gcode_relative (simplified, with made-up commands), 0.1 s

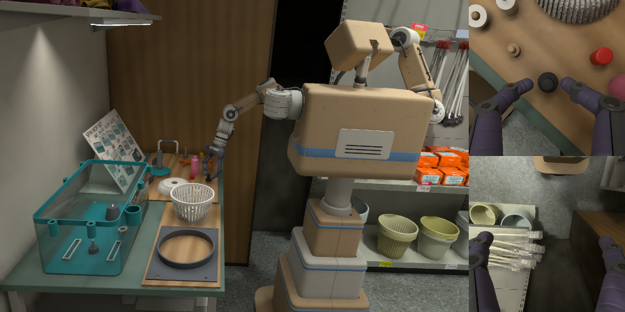R 390 -119 474, 0 0 -100, 0 100 0, 126, tips 0 -74 146, 0 74 147. L 275 513 48, -29 27 -92, 71 71 -2, 32, tips 0 25 146, 0 -24 147. Base. Camera -1153 518 711, 93 -8 -37, -5 -100 7

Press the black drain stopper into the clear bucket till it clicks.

T2 G91 G1 X0.2 Y-0.3 Z0.9 A-2.7 B-2.9 C0.4 S32.8
